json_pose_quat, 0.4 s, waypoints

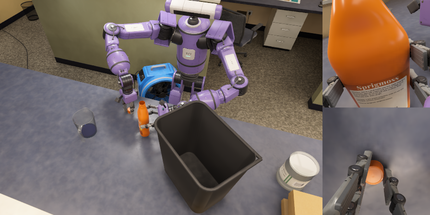R 523 -255 25, 0 0 -100, 64 77 0, 28. L 639 -119 110, 41 -88 -26, -91 -42 0, 97. Camera 1402 260 1124, -64 -22 -73, -32 95 0
{"right": {"position": [0.523, -0.255, 0.025], "rotation": [0.000, 0.342, 0.940, 0.002], "gripper": 0.028}, "left": {"position": [0.639, -0.119, 0.110], "rotation": [0.327, 0.669, -0.426, 0.514], "gripper": 0.097}}

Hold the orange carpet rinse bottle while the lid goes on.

{"right": {"position": [0.528, -0.250, 0.085], "rotation": [-0.002, 0.318, 0.948, 0.000], "gripper": 0.000}, "left": {"gripper": 0.087}}
